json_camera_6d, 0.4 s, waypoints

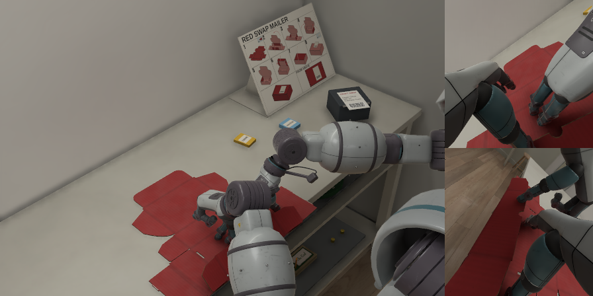R 86 211 1625, -7 72 69, -78 39 -49, 119, tips 21 -31 144, 33 157 139, 5 170 144. L -21 217 1537, -6 76 65, 71 49 -51, 91, tips 21 19 150, 21 -129 153, 8 -54 93. Base. Camera 1154, 0 -80 -60
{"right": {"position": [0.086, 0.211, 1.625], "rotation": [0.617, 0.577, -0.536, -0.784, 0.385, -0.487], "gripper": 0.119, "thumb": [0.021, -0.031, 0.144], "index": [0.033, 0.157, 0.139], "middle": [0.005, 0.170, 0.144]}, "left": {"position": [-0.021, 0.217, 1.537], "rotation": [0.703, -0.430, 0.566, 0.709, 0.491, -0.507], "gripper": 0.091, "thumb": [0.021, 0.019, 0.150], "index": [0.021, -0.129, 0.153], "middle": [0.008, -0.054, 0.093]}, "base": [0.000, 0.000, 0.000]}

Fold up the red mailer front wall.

{"right": {"position": [0.087, 0.219, 1.631], "rotation": [0.614, 0.572, -0.544, -0.786, 0.376, -0.491], "gripper": 0.119, "thumb": [0.026, -0.024, 0.148], "index": [0.033, 0.156, 0.140], "middle": [0.008, 0.168, 0.145]}, "left": {"position": [-0.023, 0.225, 1.546], "rotation": [0.702, -0.431, 0.567, 0.708, 0.506, -0.492], "gripper": 0.076, "thumb": [0.023, 0.003, 0.155], "index": [0.021, -0.129, 0.153], "middle": [0.008, -0.054, 0.093]}, "base": [0.001, 0.000, 0.000]}
